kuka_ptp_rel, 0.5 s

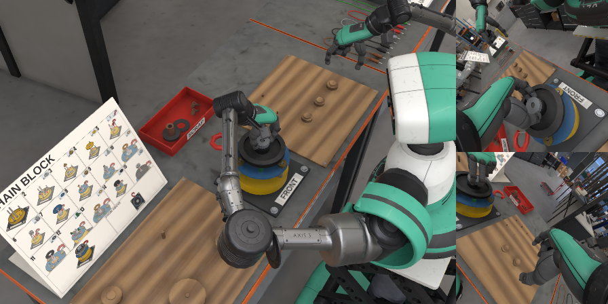R joints 124 95 -78 137 101 -82 26, 363 -264 1104, 1 0 -100, 94 34 1, 47, tips 15 4 124, 15 89 126, 7 43 74, -10 40 66, -21 39 59. L joints 115 48 -93 104 131 -72 -52, 428 66 1039, 0 0 -100, 27 96 0, 32, tips 15 -23 124, 24 -69 125, 5 -71 125, -10 -43 56, -22 -42 51. Torso joints 217. Base. Camera 23 837 2048, 35 -53 -77, -83 -56 0

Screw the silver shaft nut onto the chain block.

R: PTP_REL {A1 -0.10, A2 0.06, A3 -0.10, A4 0.09, A5 -0.10, A6 0.11, A7 0.01}
R: GRIP(47.3)
L: PTP_REL {A1 -2.53, A2 -18.83, A3 1.23, A4 -19.52, A5 3.37, A6 -32.04, A7 -45.09}
L: GRIP(17.9)
